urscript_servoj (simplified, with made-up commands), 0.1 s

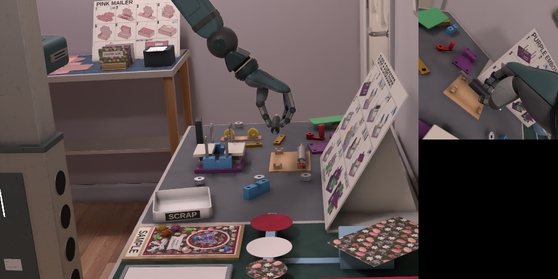R joints 93 59 87 -5 -8, 41 -662 106, -9 -4 -100, 7 -100 3, 15, tips 16 30 124, 24 60 125, 7 60 125. Torso joints 755. Base. Camera -1610 -859 591, 93 21 -30, 19 -98 -8
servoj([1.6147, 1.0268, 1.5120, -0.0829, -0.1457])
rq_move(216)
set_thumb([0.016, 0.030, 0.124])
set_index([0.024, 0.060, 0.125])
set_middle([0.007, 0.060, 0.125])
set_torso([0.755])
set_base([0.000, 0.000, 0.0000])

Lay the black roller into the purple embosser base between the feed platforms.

servoj([1.5987, 0.9483, 1.6033, -0.0935, -0.1260])
rq_move(254)
set_thumb([0.018, 0.055, 0.115])
set_index([0.022, 0.047, 0.120])
set_middle([0.006, 0.049, 0.120])
